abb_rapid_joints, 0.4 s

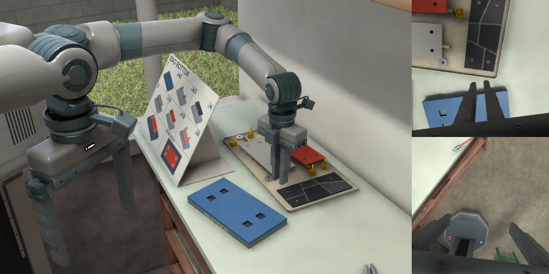R joints 119 30 -102 113 -66 84 -102, 512 -102 352, 0 0 -100, 0 -100 0, 128. L joints 74 72 -86 103 83 -80 105, 531 491 92, 0 -1 -100, 96 -28 0, 16. Torso joints 738. Camera 969 -434 809, -51 70 -50, 82 56 -5
T_ROB_R: MoveAbsJ [119.1,30.2,-101.9,112.5,-65.7,83.9,-101.5], vmax, fine, tool0;
T_ROB_R: g_MoveTo 128.0;
T_ROB_L: MoveAbsJ [74.5,72.1,-85.9,103.3,83.0,-80.2,105.1], vmax, fine, tool0;
T_ROB_L: g_MoveTo 16.0;
Set_torso [737.6];

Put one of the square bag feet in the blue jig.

T_ROB_L: MoveAbsJ [74.0,74.2,-84.8,85.6,86.4,-79.0,85.1], vmax, fine, tool0;
